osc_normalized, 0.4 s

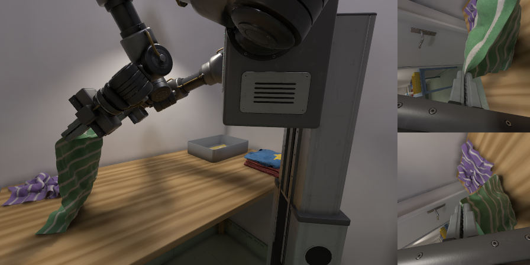R 512 -101 278, 80 1 -60, -60 -2 -80, 2. L 508 101 278, 80 1 -60, -60 -3 -80, 2. Base. Camera 142 542 391, 10 -97 -21, -99 -10 2

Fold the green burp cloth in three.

[-0.017, -0.006, 0.043, 0.012, -0.046, -0.018, 1.00, 0.007, 0.003, 0.046, 0.013, -0.033, -0.020, 1.00, 0.000, 0.000, 0.000]
